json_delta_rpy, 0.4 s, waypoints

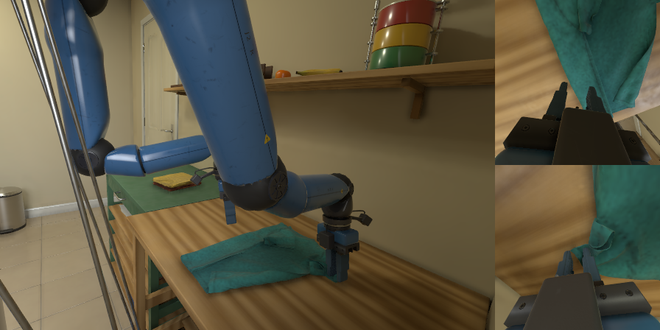R 551 -220 21, 0 -18 -98, 26 95 -17, 21. L 412 64 97, 11 -14 -98, -54 -84 6, 37. Base. Camera 6 -446 397, 65 73 -21, 75 -65 8

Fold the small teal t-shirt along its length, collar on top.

{"right": {"position": {"x": -0.7, "y": -8.5, "z": 13.9}, "rotation": {"roll": 2.1, "pitch": -0.1, "yaw": -1.4}, "grip": 0.28}, "left": {"position": {"x": 28.7, "y": -13.5, "z": -4.3}, "rotation": {"roll": -1.1, "pitch": 2.9, "yaw": 10.0}, "grip": 0.36}, "base": {"forward": -0.5, "left": 0.0, "turn_left": 0.0}}
